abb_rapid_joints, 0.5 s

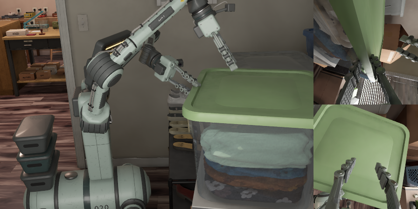R joints -10 135 44 72 115 -97 27, 528 -415 612, 50 -13 -86, -26 -97 0, 59. L joints 132 2 -87 103 65 -47 -1, 428 -314 502, 55 -76 -35, 36 -16 92, 24. Torso joints 275. Camera 167 -1488 898, 11 93 -35, 99 -13 -4
T_ROB_R: MoveAbsJ [-10.4,135.2,44.4,71.9,115.4,-96.6,26.8], vmax, fine, tool0;
T_ROB_R: g_MoveTo 59.0;
T_ROB_L: MoveAbsJ [132.0,2.2,-87.1,103.4,65.0,-47.4,-0.6], vmax, fine, tool0;
T_ROB_L: g_MoveTo 24.5;
Set_torso [275.1];

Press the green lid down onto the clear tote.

T_ROB_R: MoveAbsJ [-6.7,134.4,44.6,72.5,114.8,-98.6,26.3], vmax, fine, tool0;
T_ROB_R: g_MoveTo 69.5;
T_ROB_L: MoveAbsJ [132.0,2.2,-86.7,102.8,66.0,-47.1,-1.0], vmax, fine, tool0;
T_ROB_L: g_MoveTo 0.0;
